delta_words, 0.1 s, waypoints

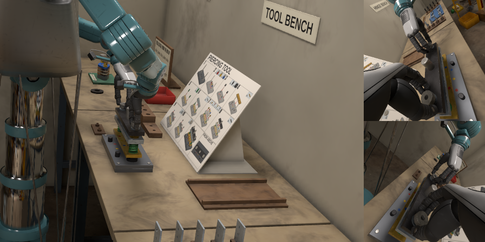R -76 551 1638, 1 100 -1, -19 1 98, 34, tips 15 22 125, 24 71 126, 6 71 125. L -131 549 1821, 0 100 0, -71 0 71, 33, tips 15 -22 125, 24 -71 125, 7 -71 125. Base. Camera 1520, 4 31 95, 99 -12 0

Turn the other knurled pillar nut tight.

R right 0 ccw 34 open 1t500500500i500499500m501500500 L right 1 up 1 near 1 ccw 35 close 1t500500500i500500500m500500500 B500500500
